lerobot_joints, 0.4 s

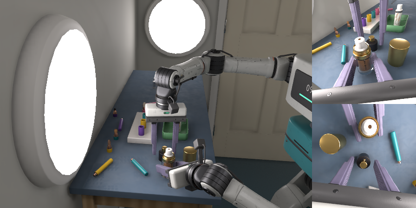R joints 92 18 -88 68 -90 93 -39, 561 -106 37, 0 0 -100, 100 -3 0, 56. L joints 40 26 -41 92 -99 51 -38, 563 -26 26, 32 -85 -42, -93 -36 0, 43. Torso joints 227. Base. Camera 703 761 590, -12 -91 -40, -99 12 2
{"right_j1.pos": 91.7, "right_j2.pos": 18.4, "right_j3.pos": -88.2, "right_j4.pos": 67.9, "right_j5.pos": -89.6, "right_j6.pos": 92.9, "right_j7.pos": -38.7, "right_grip.pos": 44, "left_j1.pos": 40.1, "left_j2.pos": 26.1, "left_j3.pos": -41.2, "left_j4.pos": 91.8, "left_j5.pos": -99.3, "left_j6.pos": 50.7, "left_j7.pos": -38.2, "left_grip.pos": 34, "t1.pos": 227.1, "forward.pos": 0.0, "left.pos": 0.0, "turn_left.pos": 0.0}

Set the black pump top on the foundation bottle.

{"right_j1.pos": 90.0, "right_j2.pos": 18.6, "right_j3.pos": -88.9, "right_j4.pos": 68.3, "right_j5.pos": -90.6, "right_j6.pos": 91.0, "right_j7.pos": -38.5, "right_grip.pos": 44, "left_j1.pos": 40.1, "left_j2.pos": 26.1, "left_j3.pos": -41.2, "left_j4.pos": 91.9, "left_j5.pos": -99.3, "left_j6.pos": 50.7, "left_j7.pos": -38.2, "left_grip.pos": 26, "t1.pos": 227.1, "forward.pos": -0.1, "left.pos": -0.1, "turn_left.pos": 0.0}
